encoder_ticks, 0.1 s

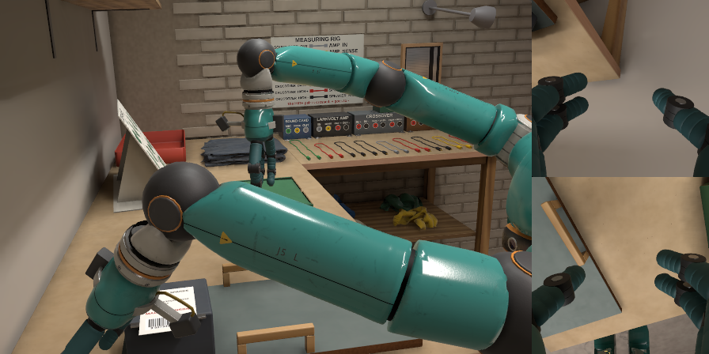R joints 143 32 -91 45 -65 100 -46, 617 -27 180, 0 0 -100, 0 -100 0, 60, tips 0 -39 146, 12 38 146, -12 38 147. L joints 98 80 -46 64 86 -70 -85, 722 459 126, 59 -9 -80, 7 100 -7, 55, tips 0 37 146, 12 -36 146, -12 -36 146. Torso joints 348. Base. Camera 421 899 455, 19 -94 -27, -98 -19 -3
3678,2415,1010,2560,1313,3186,1519,60,0,-39,146,12,38,146,-12,38,147,3164,2957,1522,2773,3031,1254,1078,55,0,37,146,12,-36,146,-12,-36,146,348,0,0,2048

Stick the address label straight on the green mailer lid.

3680,2414,1011,2559,1313,3188,1519,60,0,-40,146,12,39,147,-12,38,147,3156,2951,1563,2706,3148,1179,1106,56,0,37,146,12,-36,146,-12,-36,146,348,0,0,2048
